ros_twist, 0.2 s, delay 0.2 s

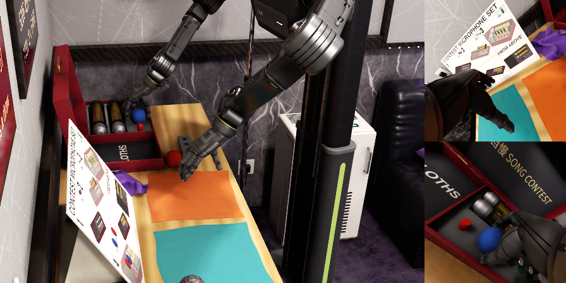R 407 -388 50, 0 0 -100, 98 -19 0, 58, tips 12 4 105, 20 74 106, 5 75 105, -9 34 52, -18 34 47. L 416 226 177, 0 0 -100, -100 0 0, 81, tips 13 10 103, 18 -89 104, 3 -90 105, -11 -90 102, -24 -88 86. Base. Camera 883 1353 911, -35 -81 -47, -92 39 3

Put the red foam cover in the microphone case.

right_twist: {linear: {x: -0.001, y: 0.000, z: 0.037}, angular: {x: 0.00, y: 0.00, z: 0.00}}
right_gripper: {position: 0.059}
right_thumb: {thumb_x: 0.000, thumb_y: 0.000, thumb_z: 0.000}
right_index: {index_x: 0.000, index_y: 0.000, index_z: 0.000}
right_middle: {middle_x: 0.000, middle_y: 0.000, middle_z: 0.000}
right_ring: {ring_x: 0.000, ring_y: 0.000, ring_z: 0.005}
right_little: {little_x: 0.000, little_y: 0.000, little_z: 0.000}
left_twist: {linear: {x: 0.000, y: 0.000, z: 0.000}, angular: {x: 0.00, y: 0.00, z: 0.00}}
left_gripper: {position: 0.081}
left_thumb: {thumb_x: 0.000, thumb_y: 0.000, thumb_z: 0.000}
left_index: {index_x: 0.000, index_y: 0.000, index_z: 0.000}
left_middle: {middle_x: 0.000, middle_y: 0.000, middle_z: 0.000}
left_ring: {ring_x: 0.000, ring_y: 0.000, ring_z: 0.000}
left_little: {little_x: 0.000, little_y: 0.000, little_z: 0.000}
cmd_vel: {linear: {x: 0.000, y: 0.000}, angular: {z: 0.00}}
